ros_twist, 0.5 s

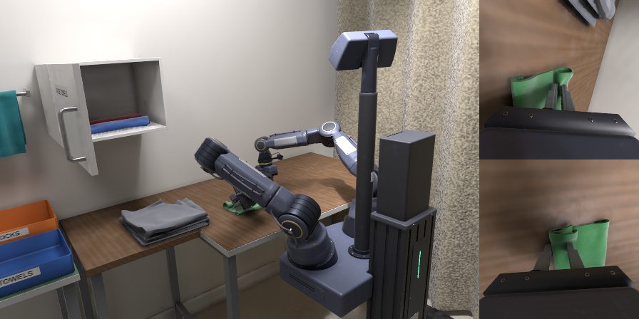R 571 -110 21, -16 1 -99, -99 2 16, 31. L 540 111 28, 77 -1 -64, 64 -1 77, 7. Base. Camera -684 951 665, 78 -56 -28, -59 -80 -6

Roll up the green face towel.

right_twist: {linear: {x: 0.002, y: 0.001, z: 0.000}, angular: {x: 0.00, y: 0.05, z: 0.00}}
right_gripper: {position: 0.026}
left_twist: {linear: {x: 0.000, y: 0.000, z: 0.000}, angular: {x: 0.00, y: 0.00, z: 0.00}}
left_gripper: {position: 0.007}
cmd_vel: {linear: {x: 0.000, y: 0.000}, angular: {z: 0.000}}
